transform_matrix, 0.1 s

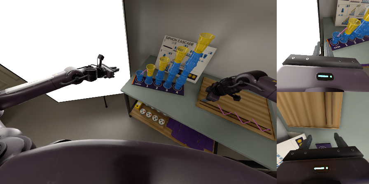R 519 -437 867, 36 -8 -93, -83 42 -36, 78. L 619 210 967, 77 -40 -49, -49 -87 -7, 16. Base. Camera 126 6 1419, 56 5 -83, 9 -100 0
right matrix: -0.424 -0.832 0.358 0.519 -0.902 0.423 -0.084 -0.437 -0.082 -0.359 -0.930 0.867; gripper: 0.078
left matrix: 0.398 -0.492 0.774 0.619 -0.295 -0.868 -0.400 0.210 0.869 -0.069 -0.491 0.967; gripper: 0.016
base: 0.000 0.000 0.000

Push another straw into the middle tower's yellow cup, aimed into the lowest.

right matrix: -0.668 -0.691 0.276 0.509 -0.729 0.682 -0.056 -0.486 -0.150 -0.239 -0.960 0.860; gripper: 0.040
left matrix: 0.479 -0.435 0.763 0.613 -0.267 -0.900 -0.345 0.229 0.837 -0.038 -0.547 0.978
